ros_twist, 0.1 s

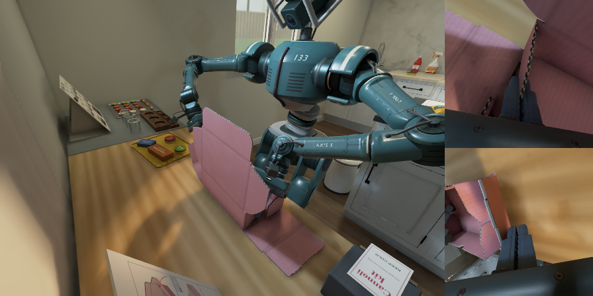R 426 -100 89, 4 57 -82, -1 -82 -57, 2. L 449 236 26, 58 12 -80, 26 -96 5, 2. Base. Camera 780 526 481, -51 -71 -49, -82 57 1

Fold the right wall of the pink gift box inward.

right_twist: {linear: {x: 0.003, y: 0.135, z: 0.083}, angular: {x: -0.54, y: 0.06, z: -0.01}}
right_gripper: {position: 0.009}
left_twist: {linear: {x: 0.001, y: -0.003, z: -0.012}, angular: {x: 0.16, y: -0.03, z: 0.00}}
left_gripper: {position: 0.000}
cmd_vel: {linear: {x: 0.000, y: 0.000}, angular: {z: 0.00}}
